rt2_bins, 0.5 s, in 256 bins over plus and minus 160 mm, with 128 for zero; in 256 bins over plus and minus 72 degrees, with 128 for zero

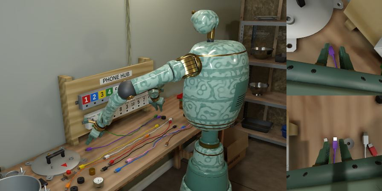R 498 -143 73, 10 -48 -87, -98 -21 0, 26. L 528 509 64, 55 22 -80, 53 -83 14, 26. Base. Camera -653 1362 818, 62 -72 -32, -76 -65 -2

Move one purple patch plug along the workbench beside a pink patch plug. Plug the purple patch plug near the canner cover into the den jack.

0 130 128 110 128 128 125 203 130 126 114 128 128 133 180 128 128 128
